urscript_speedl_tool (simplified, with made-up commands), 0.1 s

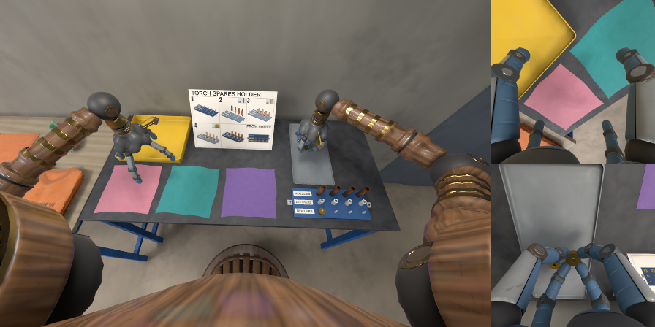R 300 757 553, 0 100 1, -68 0 73, 23, tips 0 -22 179, 23 0 178, 0 21 178, -21 1 178. L -424 680 438, 0 100 0, 100 0 -3, 195, tips 0 110 179, 110 0 179, 0 -110 179, -110 0 179. Base. Camera 848, 0 86 51, 100 0 0

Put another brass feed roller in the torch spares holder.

right: speedl(in_tool([0.036, -0.074, -0.093, 0.00, 0.00, 0.00]), a=5)
right: rq_move(244)
right: set_thumb([0.000, 0.000, 0.000])
right: set_index([0.000, 0.000, 0.000])
right: set_middle([0.000, 0.000, 0.000])
right: set_ring([0.000, 0.000, 0.000])
left: speedl(in_tool([0.000, 0.000, 0.000, 0.00, 0.00, 0.00]), a=5)
left: rq_move(0)
left: set_thumb([0.000, 0.000, 0.000])
left: set_index([0.000, 0.000, 0.000])
left: set_middle([0.000, 0.000, 0.000])
left: set_ring([0.000, 0.000, 0.000])
set_base([0.000, 0.000, 0.00])
